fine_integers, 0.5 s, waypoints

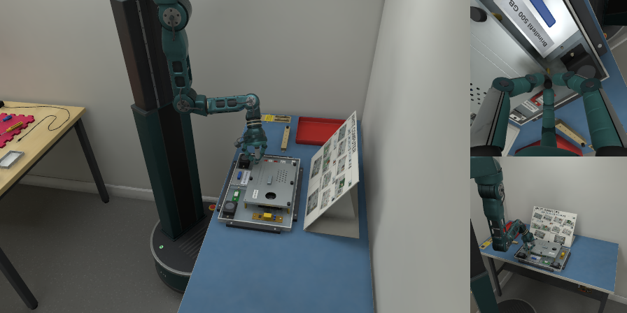R 327 121 70, -1 0 -100, -78 63 1, 16, tips 0 -16 152, 13 8 152, -15 9 152. Base. Camera 1135 -799 1043, -56 55 -62, 73 68 -5
32681,12055,7005,13556,-28290,-114,1631,0,-1634,15153,1322,763,15161,-1538,888,15186,0,0,0

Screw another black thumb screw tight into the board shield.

32728,12081,6941,25091,-18936,-12,2028,0,-1799,15304,1273,766,15314,-1366,777,15259,25,1,4
